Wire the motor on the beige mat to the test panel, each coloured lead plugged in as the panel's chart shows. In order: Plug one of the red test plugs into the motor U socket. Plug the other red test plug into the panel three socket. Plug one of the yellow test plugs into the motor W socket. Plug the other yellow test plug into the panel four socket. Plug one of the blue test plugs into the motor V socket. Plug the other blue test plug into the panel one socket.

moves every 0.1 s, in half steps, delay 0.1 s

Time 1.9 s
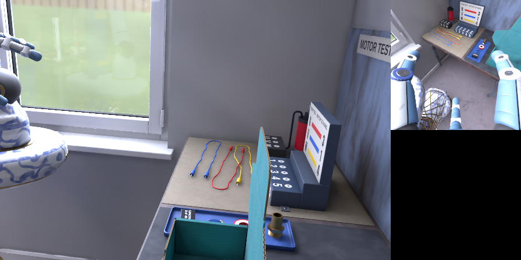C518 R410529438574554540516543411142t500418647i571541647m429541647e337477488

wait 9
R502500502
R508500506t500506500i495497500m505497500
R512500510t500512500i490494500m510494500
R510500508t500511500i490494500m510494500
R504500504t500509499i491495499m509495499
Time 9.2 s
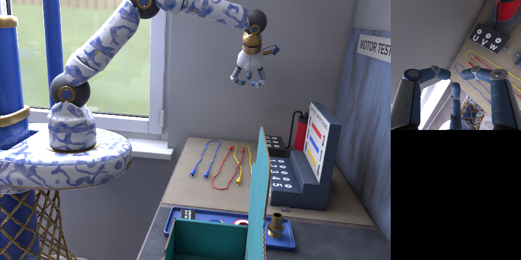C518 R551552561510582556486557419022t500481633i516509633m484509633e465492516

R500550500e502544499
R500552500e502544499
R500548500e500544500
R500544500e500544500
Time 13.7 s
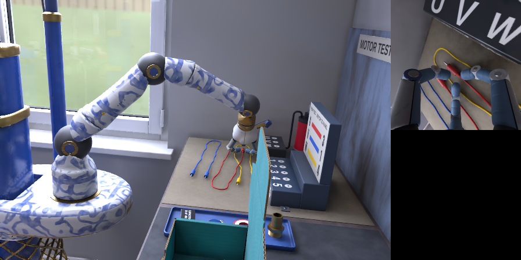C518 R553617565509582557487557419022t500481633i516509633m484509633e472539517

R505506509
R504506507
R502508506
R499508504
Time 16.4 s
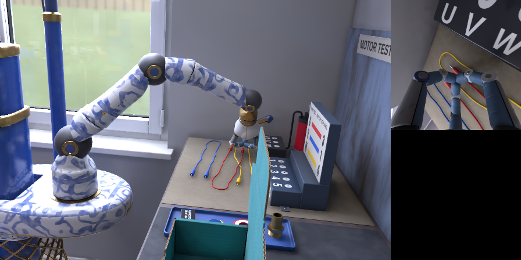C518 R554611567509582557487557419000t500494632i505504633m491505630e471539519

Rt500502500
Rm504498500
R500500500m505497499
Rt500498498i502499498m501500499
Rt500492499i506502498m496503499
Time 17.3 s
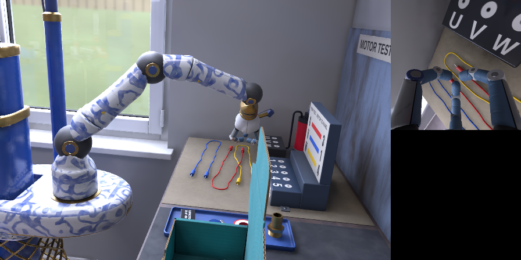C518 R554607567509582557487557419014t500484633i513507632m487507632e471538518

R499502498498500501500
R497512492494500502500
R495524487492500501500
R495528485492498501500
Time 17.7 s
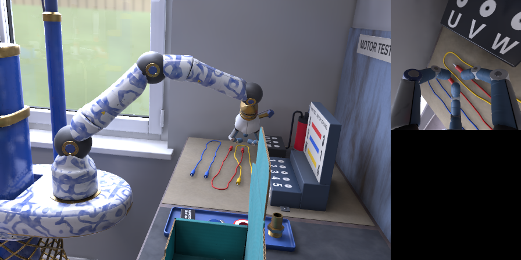C518 R554608566508583555487556418022t500481633i516510632m484509632e471538519

R497524486492498501500
R500516494
R499506498
hold
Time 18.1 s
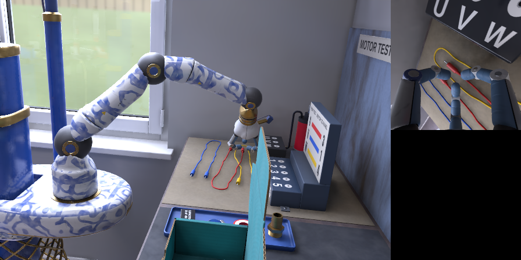C518 R554613563507586551488552415022t500481633i516510632m484509632e471539519

hold
hold
R501500502
R499504504500502500500
R500506506
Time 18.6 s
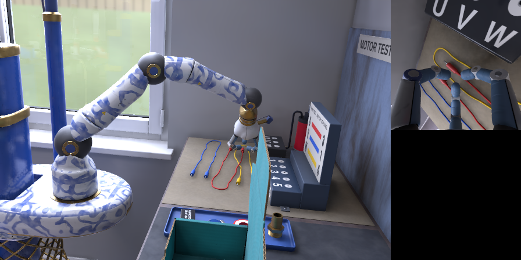C518 R554613564508586551487551415022t500481633i516510632m484509632e471539519

R500506506
R503508508
R503508508500502500500
R501506508
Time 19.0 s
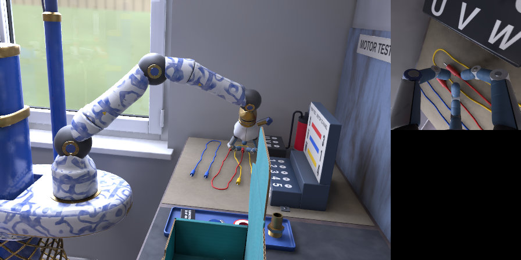C518 R554615565508586551487551415022t500481633i516510632m484509632e472539520

R500506506
R500508506
R500508506500502500500
R498508505
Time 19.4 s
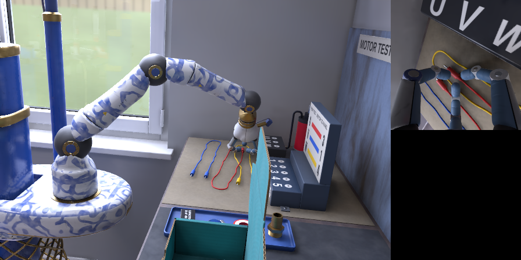C518 R554617566508586551486551415022t500481633i516510632m484509632e472540521

R496508501
R496508501
R494508502
R494510502
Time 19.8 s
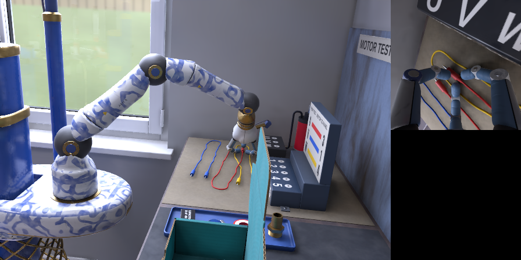C518 R554618567509586551485551416022t500481633i517509632m484509632e472540521

R500498500m499501501
R501496502
Ri498501501
hold
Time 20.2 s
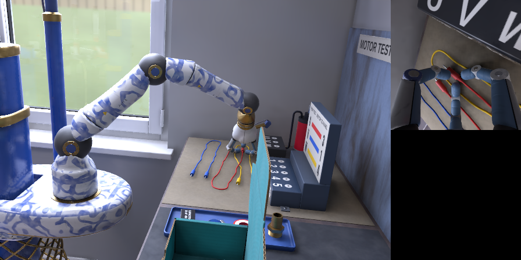C518 R553618567509586551485551415022t500481633i517509633m484509632e472539521

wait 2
R498502501t500505500i495498500m503498501
R498504501i495497499m504498500
Rt500505500i494497499m504497500
R499502503t500504500i498500499m505497500
Rt500504500m505497499
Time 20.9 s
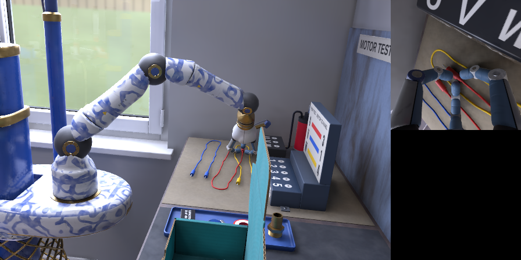C518 R553618567509586551485551415016t500486633i515508634m486508633e472539521

Rt500505500m505497499
Rt500499500m505497499
Rt500501499i497499498m502499498
Rt500503498i494497497m505498497
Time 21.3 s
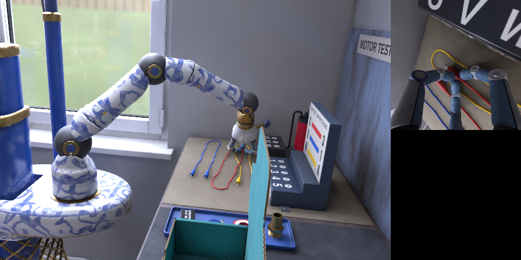C518 R553618567509586551485551415010t500489633i515508633m490505633e472539521

Ri494497497m504498497
R501494502
R501486502t500502499i494498497m504498497
R500478500t500502499i494497497m505498497
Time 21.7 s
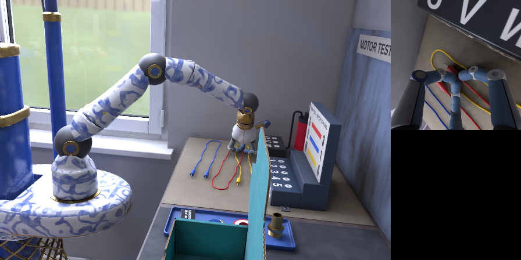C518 R553618567509586551485551415005t500491631i513507632m492504632e472539521

R499468498t500503498i494497496m506497496
R502456499t500502499i495498497m505498497
R500450500
R500466500t500501500i496499498
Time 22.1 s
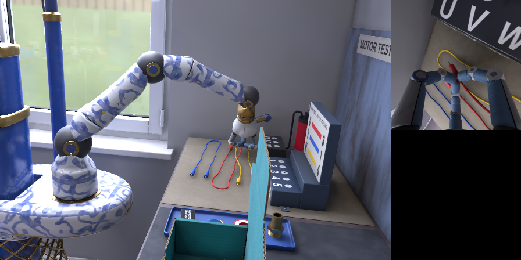C518 R553613567509586551485551416003t500492630i512506632m492503632e470538521

Rt500502500i495498498
Ri495498497
Rt500502499m506498497
R500496500497496499500t500502499i495498497
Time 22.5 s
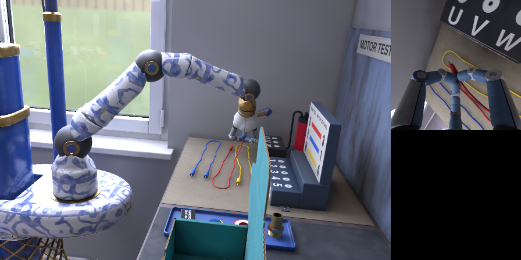C518 R553607567509586551485551416002t500493631i511505632m492504632e469537521

R492478501490480491500
R484458503482464483500m506497496
R482446504478456478500i494498497
R483446506476454479500
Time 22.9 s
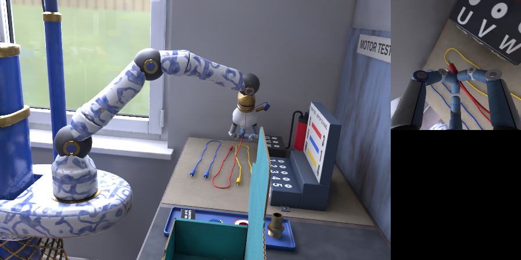C518 R552604567508588547496548412002t500493631i511505632m493504632e468536522

R486446507475454477500
R492452509475454477500t500503499
R499456509476454479500
R506462511476454479500
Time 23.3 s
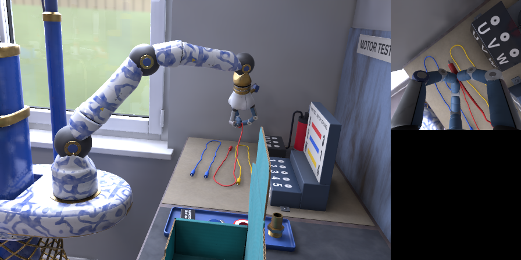C518 R549592569511594532538526411002t500493631i511505632m492503632e464533526

R513468513476454479500
R520472514476454479500
R529478516475454477500t500503498i493497496m508496495
R536484517475456477500t500504497i492497495m509496494
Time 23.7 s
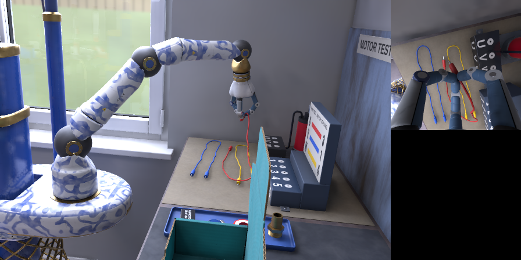C518 R551584571517597519568502427002t500494631i511505632m492504633e465536530

R539490516475456477500t500505497i492496494
R543496515478454478500m509495493
R544500512478454478500
R544508512477454476500i491496494
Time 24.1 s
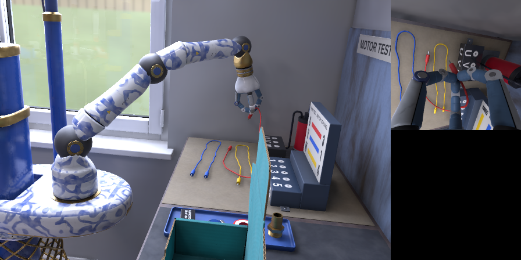C518 R560582574529595509587478456002t500494631i511505632m492504633e470542536

R544514512477454476500t500504497i493497495m508496494
R547518507475454477500i492496494m509496493
R548524505475454477500t500505497m510495493
R544526506477456476500i491496494
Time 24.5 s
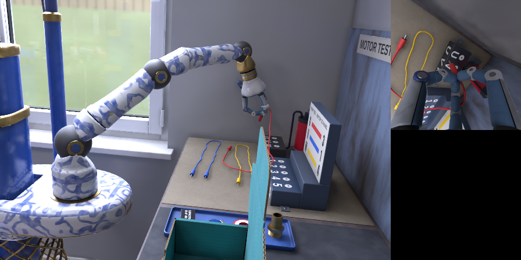C518 R570585576542591504591458493002t500494632i511505632m492504633e472546539

R544526504480456477500
R544526504481460481500
R541524503487476487500
R535520503
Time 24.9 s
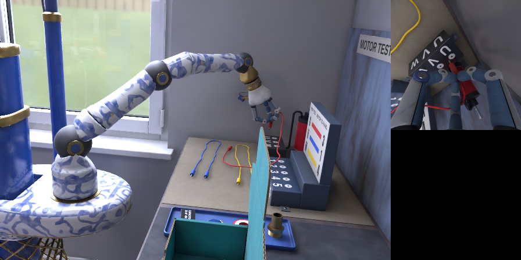C518 R579590577553585505582448525002t500494632i511505633m492503633e473548539

R520512502t500503498i494497496m507497495
R506504500
hold
hold
